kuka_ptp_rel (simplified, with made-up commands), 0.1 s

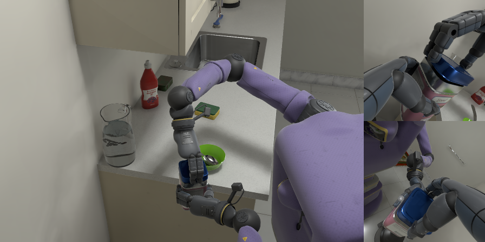R joints 117 47 -99 101 -49 67 133, 455 -152 194, 0 0 -100, -11 99 0, 76, tips 17 -4 106, 26 87 107, 7 87 107. L joints 62 15 -80 115 -4 -55 144, 450 -140 120, 12 -95 -27, -99 -12 1, 67, tips 16 0 106, 26 -83 106, 7 -83 106. Torso joints 328. Camera 551 641 929, -7 -81 -58, -100 8 0

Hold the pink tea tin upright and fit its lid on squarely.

R: GRIP(61.0)
L: GRIP(52.8)
